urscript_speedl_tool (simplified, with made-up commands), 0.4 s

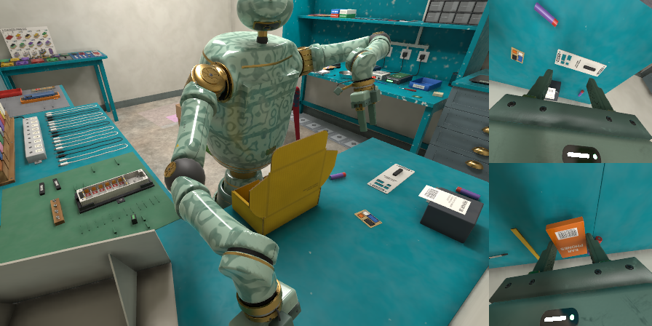R 55 523 207, 24 94 -25, 73 -1 68, 55. L 426 380 855, 25 94 -25, 71 0 71, 66. Base. Camera 578, 0 53 85, 100 1 0

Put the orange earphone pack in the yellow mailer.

right: speedl(in_tool([0.098, 0.128, -0.198, -0.08, 0.02, -0.26]), a=5)
right: rq_move(134)
left: speedl(in_tool([0.000, 0.000, 0.000, 0.00, 0.00, 0.00]), a=5)
left: rq_move(102)
set_base([0.000, 0.000, 0.000])
